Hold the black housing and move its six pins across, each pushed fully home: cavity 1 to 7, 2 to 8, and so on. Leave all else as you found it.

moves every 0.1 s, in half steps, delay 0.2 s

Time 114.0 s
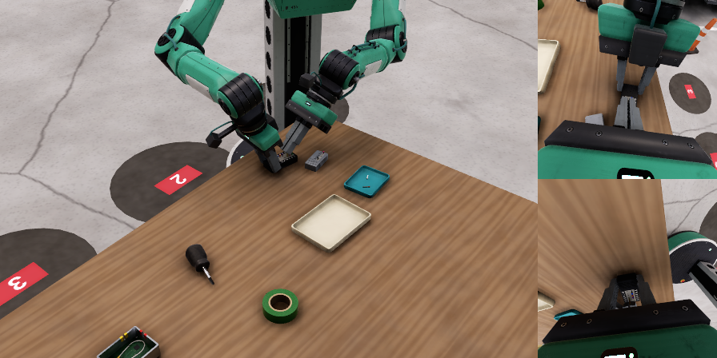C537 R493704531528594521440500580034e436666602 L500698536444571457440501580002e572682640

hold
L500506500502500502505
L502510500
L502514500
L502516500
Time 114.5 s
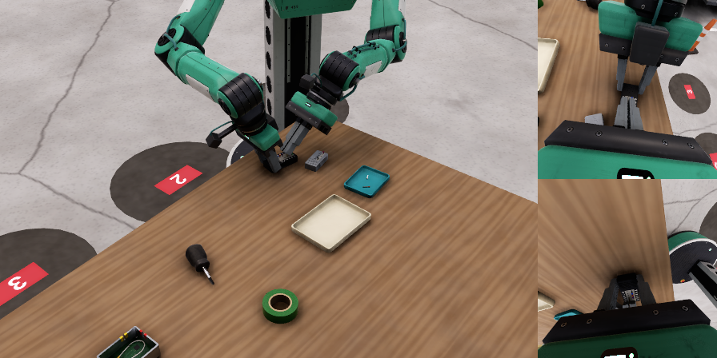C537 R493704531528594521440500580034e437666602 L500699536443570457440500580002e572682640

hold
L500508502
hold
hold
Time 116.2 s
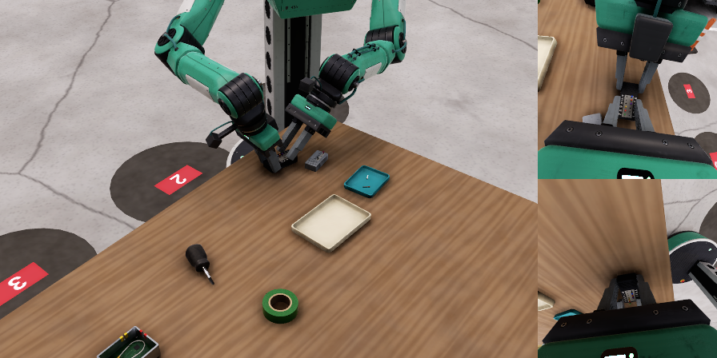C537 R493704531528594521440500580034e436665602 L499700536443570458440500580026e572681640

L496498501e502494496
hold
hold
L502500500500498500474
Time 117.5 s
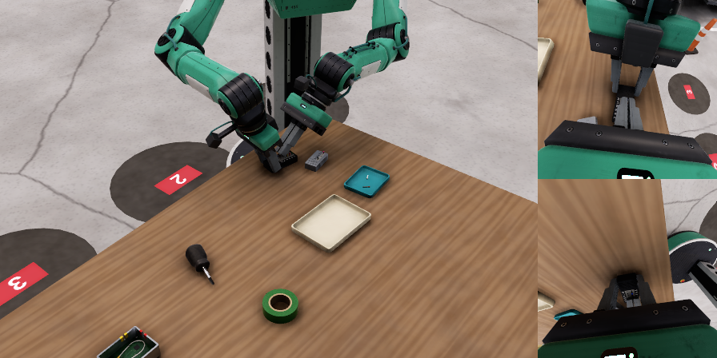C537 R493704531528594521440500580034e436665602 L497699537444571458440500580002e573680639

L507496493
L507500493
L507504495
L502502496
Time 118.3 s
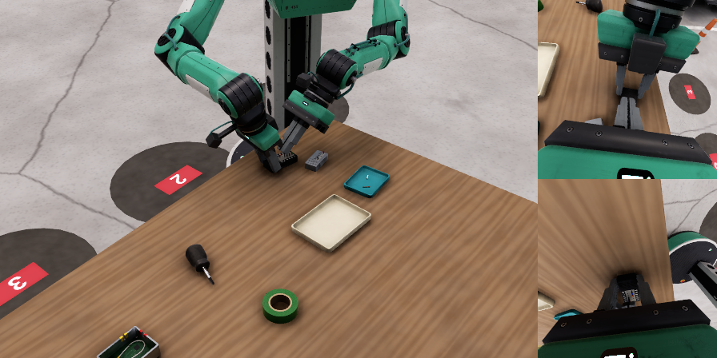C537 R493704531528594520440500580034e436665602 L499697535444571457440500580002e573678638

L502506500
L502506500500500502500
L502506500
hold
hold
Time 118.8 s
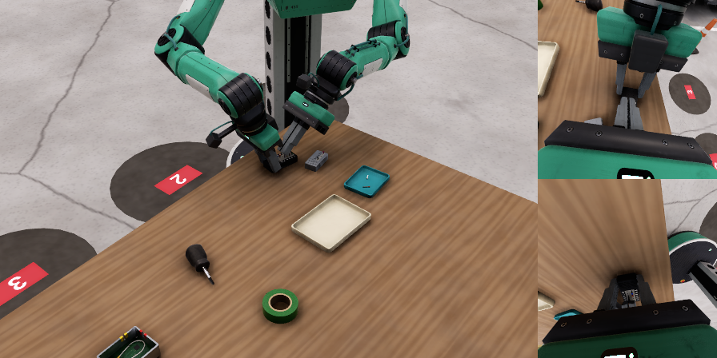C537 R493704531528594520440500580034e436665602 L499698535443570457440500580002e573679638

hold
L500506500500500498505
L500512500
L500514500
L502516500502500500500
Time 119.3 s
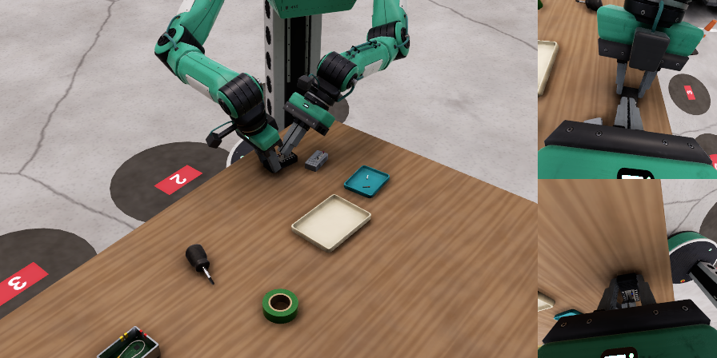C537 R493704531528594520440500580034e437665602 L499699535444571457440500580002e573679638

hold
L500512500
hold
hold
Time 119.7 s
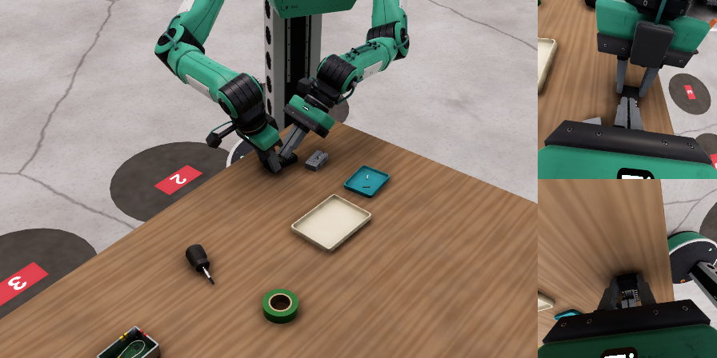C537 R493704531528594520440500580034e437665602 L499700535443570457440500580002e573679638

L500504500
L500500500
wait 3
L500500502500500500524
L500502500
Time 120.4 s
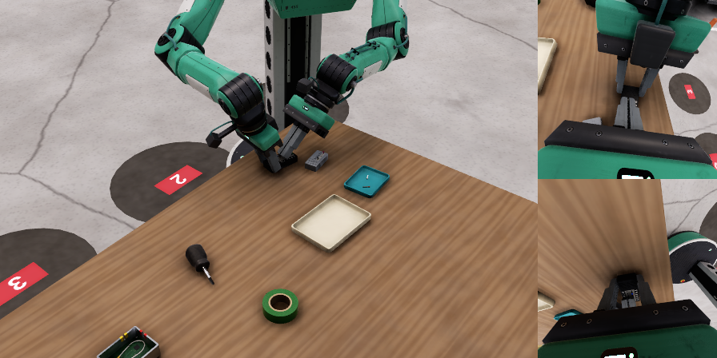C537 R493704531528594520440500580034e436665602 L499700535443571458440500580002e572679638

hold
L498500502
L494498503
L489498505
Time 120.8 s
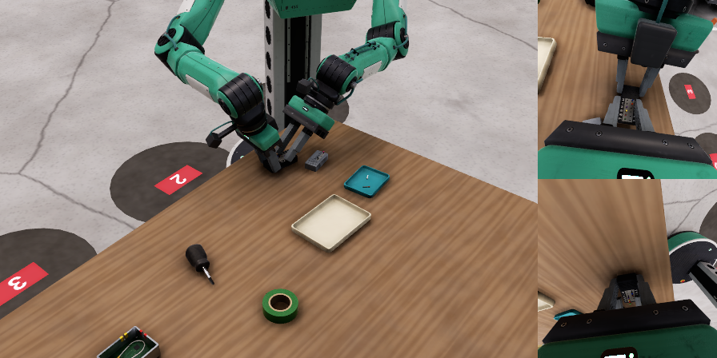C537 R493704531528594520440500580034e436665602 L499700535444571458440500580026e572679638

L489498505
L492498503
hold
L500500502
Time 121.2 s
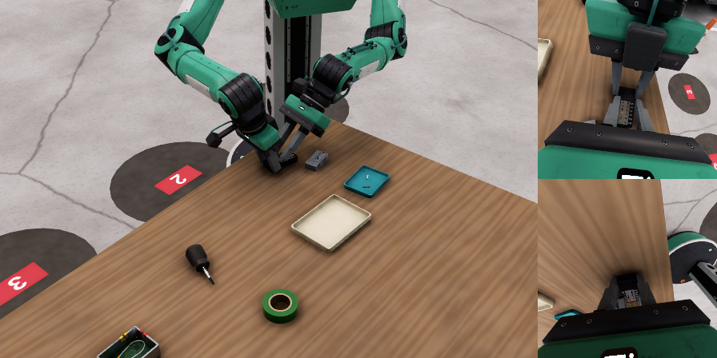C537 R493704531528594520440500580034e436665602 L496700536443571458440500580026e571679638

hold
hold
L502500500500500500496
L502500502500500500492
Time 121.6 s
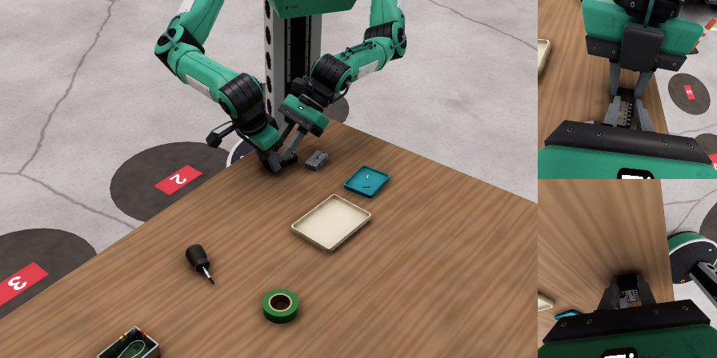C537 R493704531528594520440500580034e436665602 L496700536444571458440500580026e571679639

hold
hold
L502500500500500500482
hold
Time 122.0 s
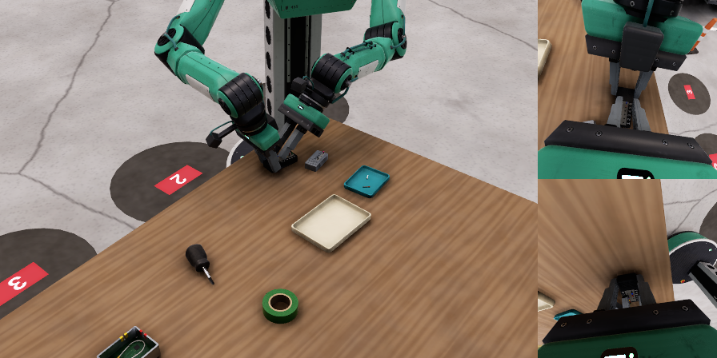C537 R493704531527594520440500580034e436665602 L496700536444571458440500580018e571679639

hold
hold
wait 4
L502494500500500500506
L502488500
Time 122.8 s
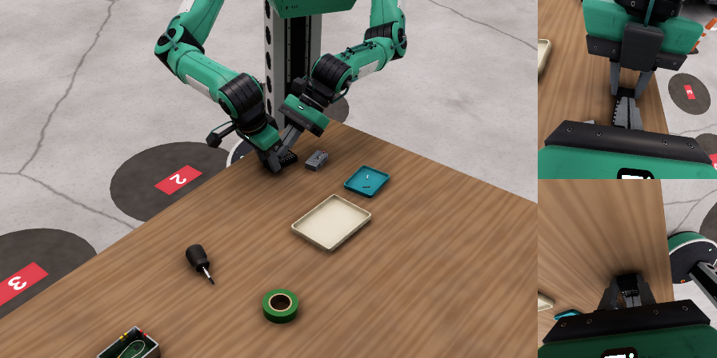C537 R493704531527594520440500580034e436665602 L496700536444571458440500580001e571679639

L502482500
L502480500
L504486497
L507496493
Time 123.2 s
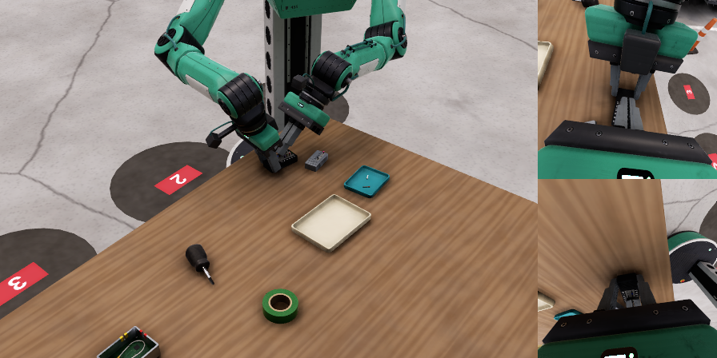C537 R493704531527594520440500580034e436665602 L496697536444571458440500580002e571678638

L507502493
L505504495
L504502497
hold
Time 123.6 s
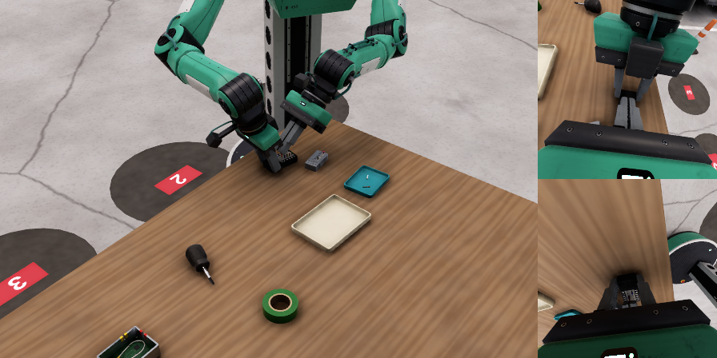C537 R493704531527594520440500580034e436665602 L497697534444571458440500580002e571677638

hold
hold
L500504500
L500506500
L500506502
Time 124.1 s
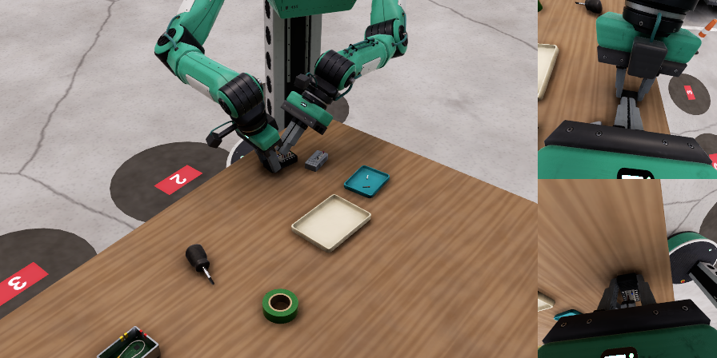C537 R493704531527594520440500580034e436665602 L498698534444571458440500580002e571677637

L502506502
hold
L502504500
L502502500500500500500
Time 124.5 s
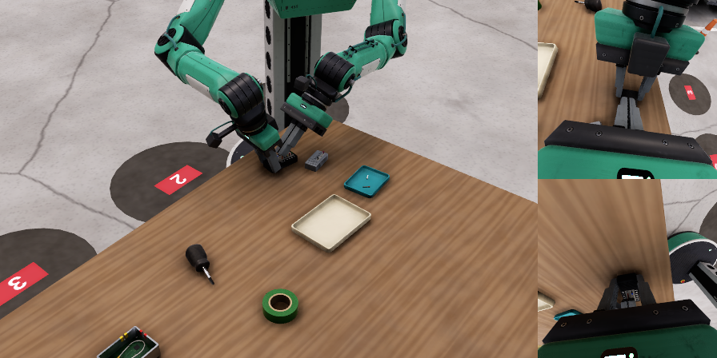C537 R493704531527594520440500580034e436665602 L497698534443571457440500580002e571677638

hold
L500502500500500500505
L500506500
L500510500
L502514500
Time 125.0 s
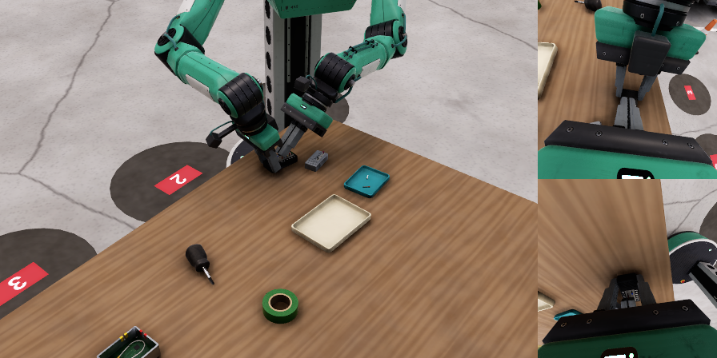C537 R493704531527594520440500580034e436665602 L497699534443570457440500580002e571678638

L502516500
hold
hold
hold
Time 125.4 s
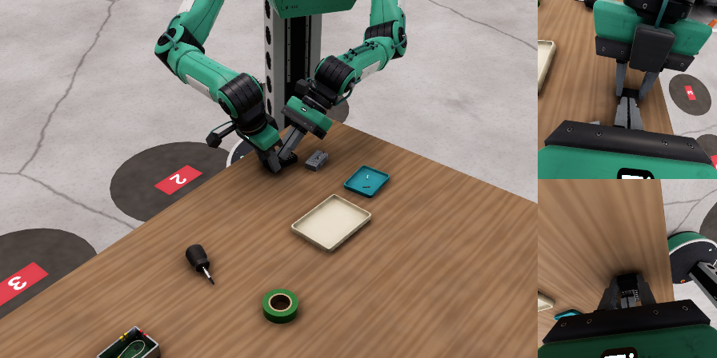C537 R493704531527594520440500580034e437665602 L497700534443570457440500580002e571678638

L500502500
L500500500
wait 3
L500500500500500500524
hold
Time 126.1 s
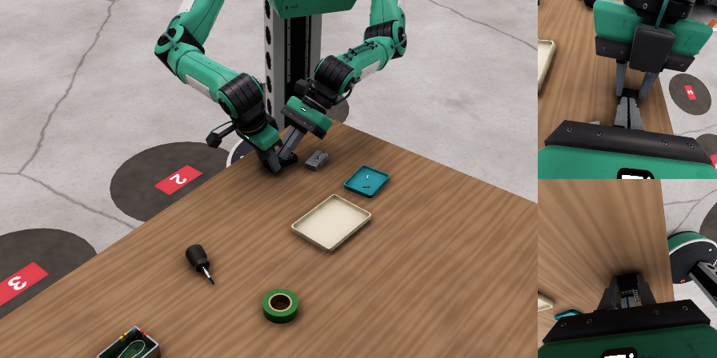C537 R493704531527594520440500580034e436665602 L497700534443571457440500580002e571678638

L500500502
hold
L496498503e505492495
L489498505e505488493
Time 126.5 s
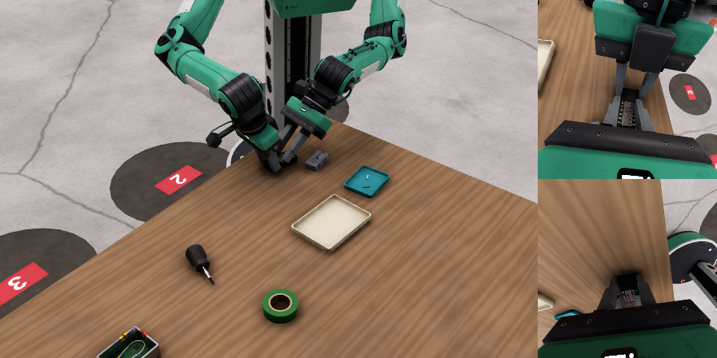C537 R493704531528594520440500580034e436665602 L497700534443571458440500580026e571678638

L490496503e503488494
L492498503e501490494
Le501492496
L498500502
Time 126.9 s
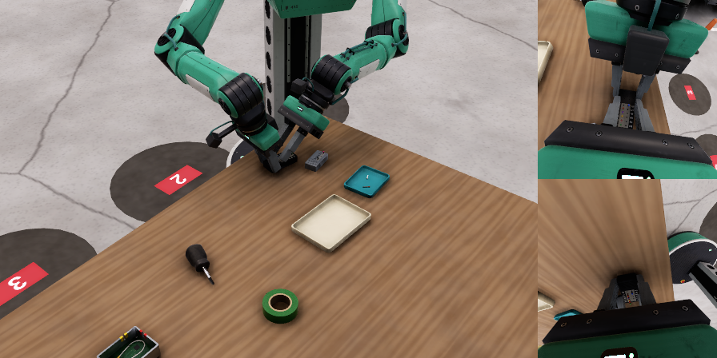C537 R493704531528594520440500580034e436666602 L495700534444571457440500580026e572676637

hold
hold
L500498500500500500474
hold
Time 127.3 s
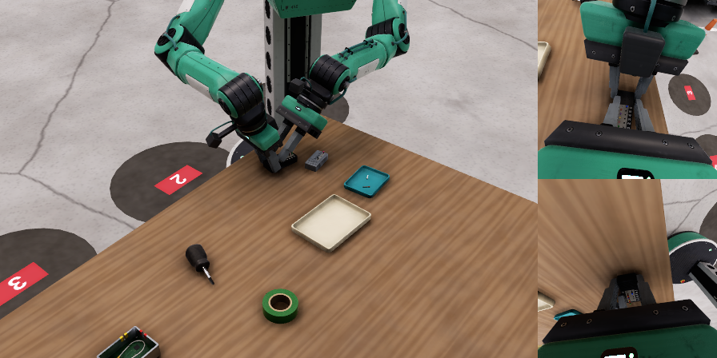C537 R493704531527594520440500580034e436665602 L495700535443571457440500580026e572676637

hold
L500500502
hold
hold
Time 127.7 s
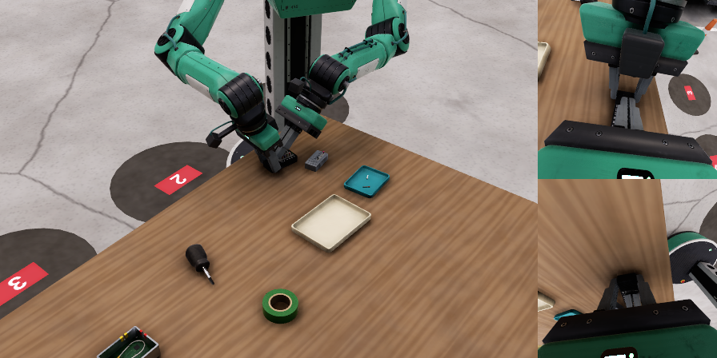C537 R493704531527594520440500580034e436665602 L494700535444571457440500580001e572676637

L500494502500500500506
L502488500
L502482500
L502480500
L504488497
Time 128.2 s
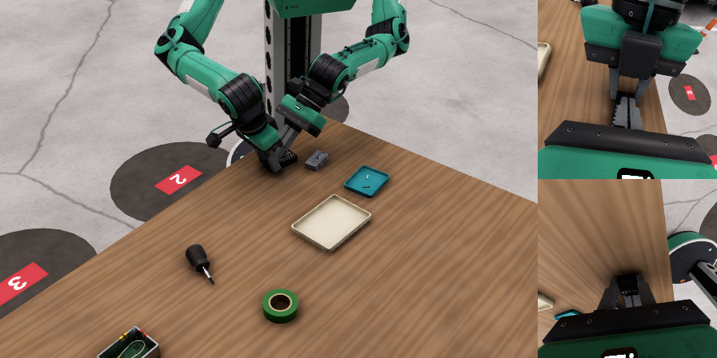C537 R493704531528594521440500580034e436665602 L494698534444571458440500580002e572675637

L507498493
L507502493
L507502495
L504502497
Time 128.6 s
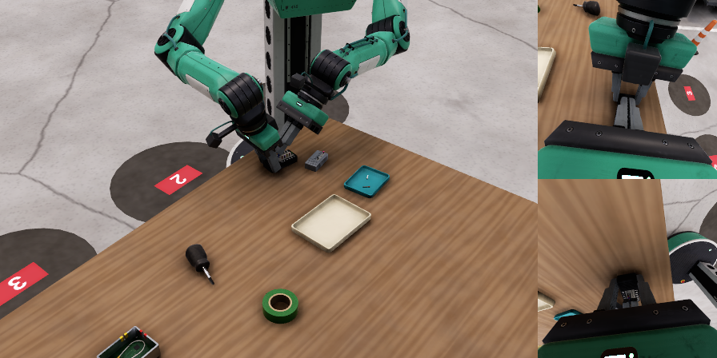C537 R493704531527594520440500580034e436665602 L495697533444571457440500580002e572674636

hold
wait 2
L502502500
L502504500
L502506500
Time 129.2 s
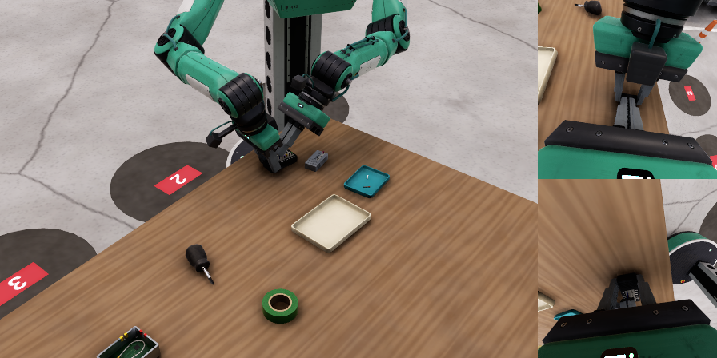C537 R493704531527594520440500580034e436665602 L496697533444571457440500580002e572674636

L502506500
L502506500
hold
hold
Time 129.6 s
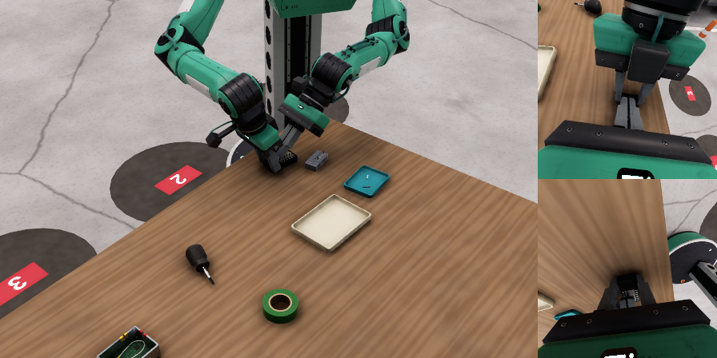C537 R493704531527594520440500580034e436665602 L496698533443570457440500580002e572674636

hold
L500506502500500500505
L500510502
L502514500
L502516500
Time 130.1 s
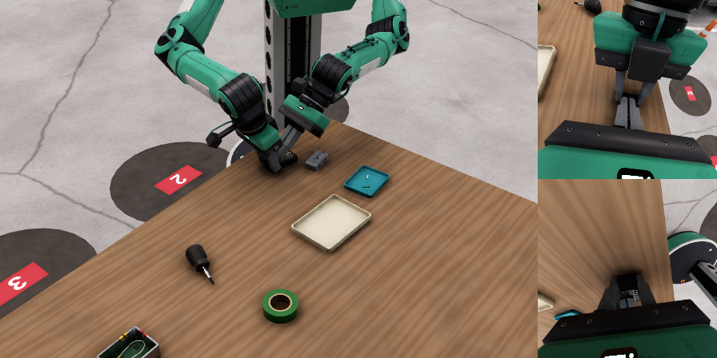C537 R493704531527594520440500580034e436665602 L496699533443570457440500580002e572674636

hold
hold
hold
L502502500
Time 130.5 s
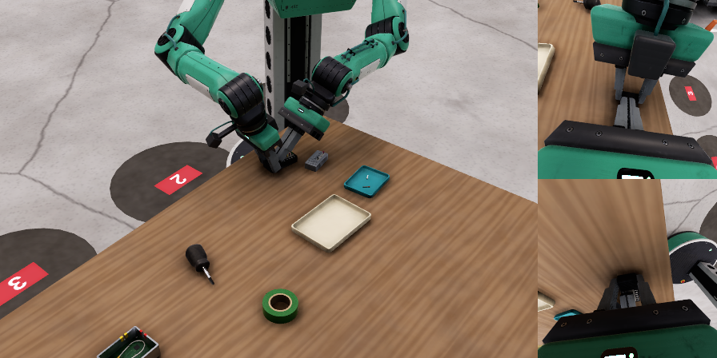C537 R493704531527594520440500580034e436665602 L496700533443570457440500580002e571675637

L502500500
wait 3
L500500500500500500524
hold
hold
R501520504 L502498502
R501508504 L505486505
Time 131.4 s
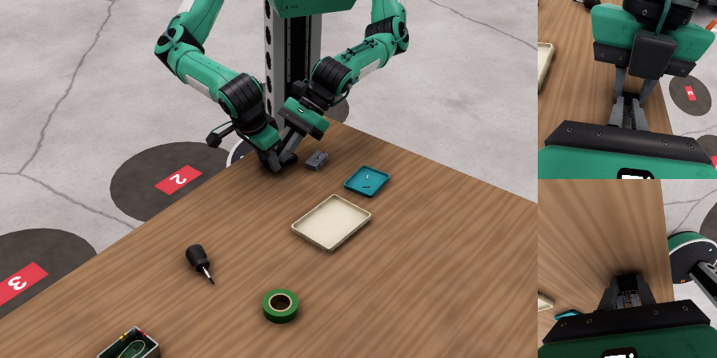C537 R493704531527594520440500580034e436665602 L496700533443570457440500580026e571675636

R502498502 L511472509500500500524
R501494496500494500500 L520448517
R501492490500486500500 L529430526
R504490484500478500500 L540424531e545496494
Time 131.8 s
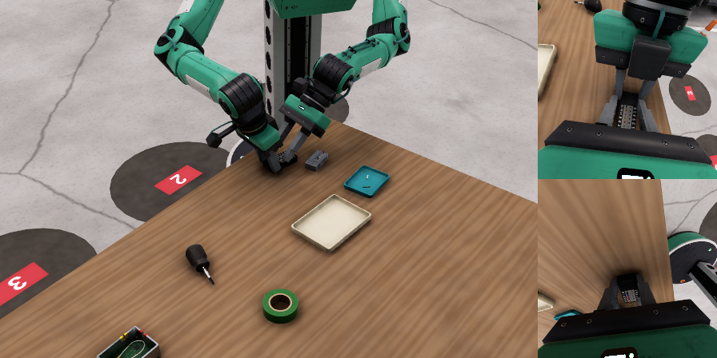C537 R493704531527594521440500580034e437665602 L497696533443571457440500580050e575676636

R505494476500474500500 L544428536
R508496471500474500500 L544444536
R508498471498474502500 L536462531
R507502477498478502500 L522480519
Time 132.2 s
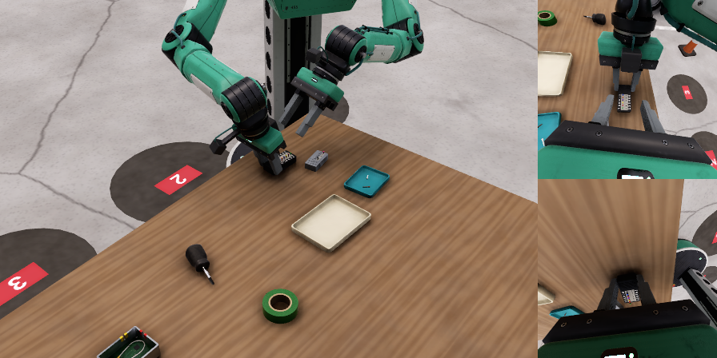C537 R494703526524594526427500568034e447659597 L506681540444570457440501580050e585677636

R506504483498482500500
hold
hold
R499496504500500502500
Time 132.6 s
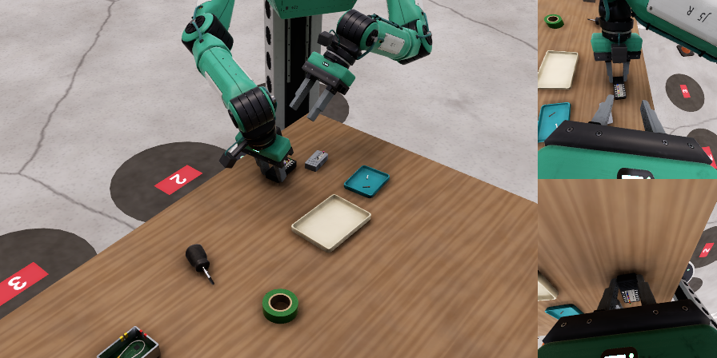C537 R495704520520594528417500556034e457653595 L509677543443570457440500580050e587677637

hold
R503498504500500500500
R501498504
hold
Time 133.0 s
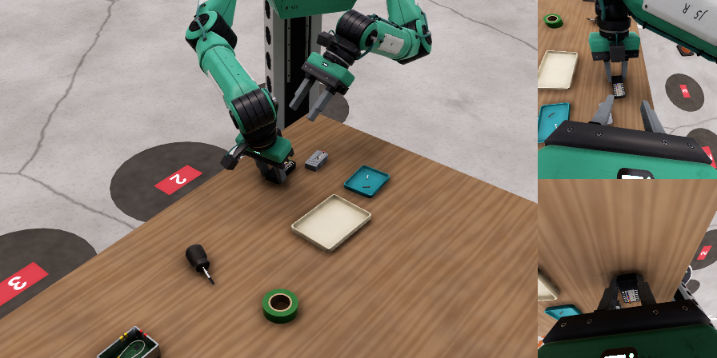C537 R495704520519594528417499556034e458653595 L510677543443570457440500580050e587677637

L501496504
L501494504
hold
hold
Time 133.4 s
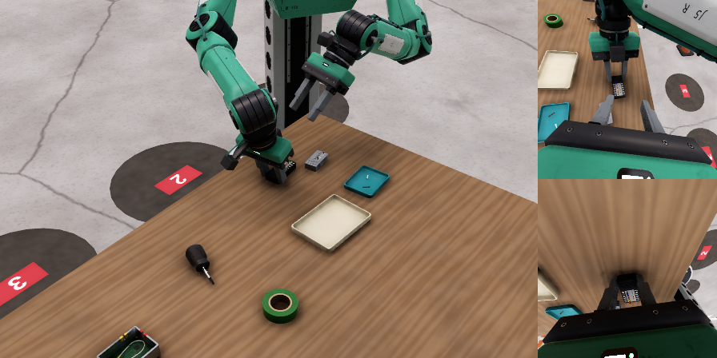C537 R495704520519594528417500556034e458653594 L509677543443570457440500580050e587677637

hold
R501498506
R501498506500500500524
hold
R501498504
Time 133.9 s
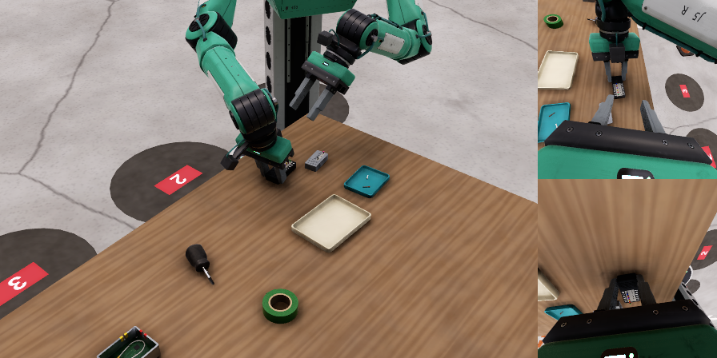C537 R495704520519594528417500556046e458653595 L509677543443570457440500580050e587677637

hold
R501496504
R501482506498500502500
R501464506496500503500
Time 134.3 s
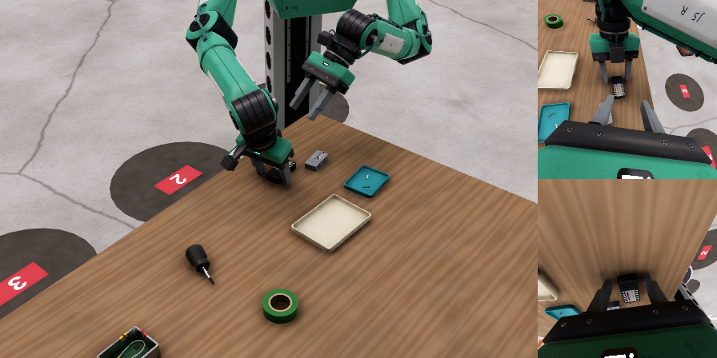C537 R495704520519594528417500556058e458653594 L509677543443570457440500580050e587677637

R499442504487500508500 L499498504
R499426504478500515500
R501416506471500518500
R501414506471500520500
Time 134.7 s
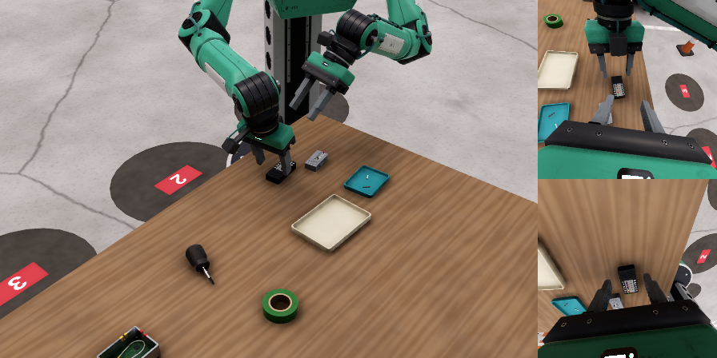C537 R495693520513597519417500556058e451651595 L509677543443570457440500580050e587677637

R501426504473500519500
R502444502478500515500e492484499
R502470502487500508500e500496500
hold
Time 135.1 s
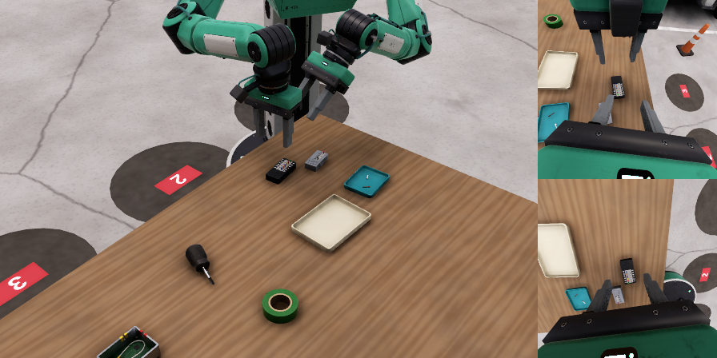C537 R495678521499600499417500556058e444646595 L509677543443570457440500580050e587677637

L502498502
R501498504
hold
hold
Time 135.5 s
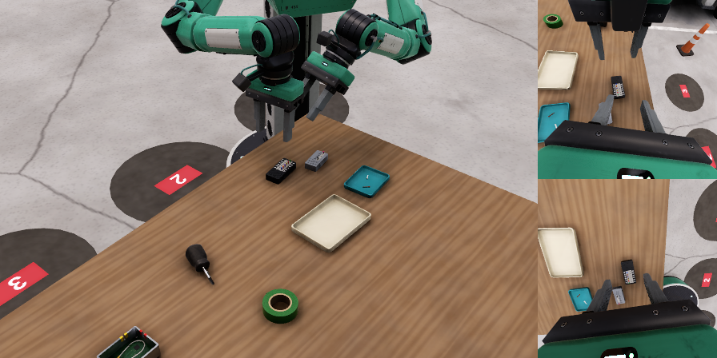C537 R495677520498600497417500556058e444646596 L509677543443571457440500580050e587677637

hold
hold
hold
hold
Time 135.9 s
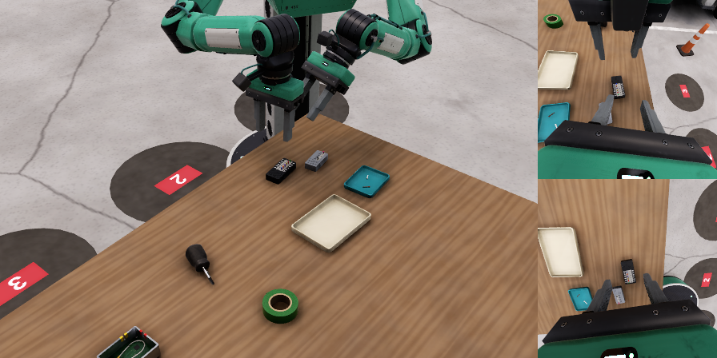C537 R495676521498600497417500556058e444646596 L509677543443570457440500580050e587677637

hold
hold
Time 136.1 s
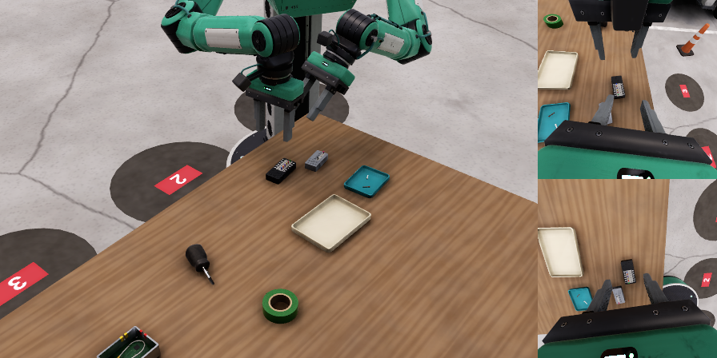C537 R495676521498600497417500556058e444646596 L509677543443570457440500580050e587677637

hold
hold
hold
hold
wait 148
done
